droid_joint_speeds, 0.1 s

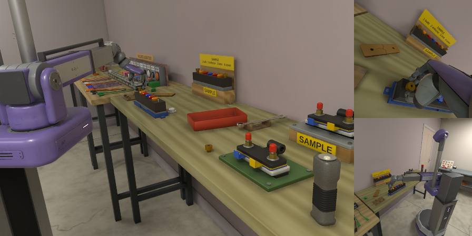R joints -89 92 220 -36 -83 76, 164 742 94, 0 -1 -100, 97 25 0, 27, tips 14 26 121, 24 68 123, 6 68 122, -8 29 70, -17 30 60. Torso joints 668. Base. Camera 632 -792 387, -17 94 -29, 98 15 -8

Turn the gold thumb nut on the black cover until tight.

[0.26, 0.01, -0.155, 0.89, 1.13, -2.21, 0.71, 0.000, 0.000, 0.000, 0.000, 0.000, 0.000, 0.000, 0.009, -0.002, -0.005, 0.010, 0.017, -0.005, 0.005, 0.027, 0.000, 0.000, 0.000, 0.00]
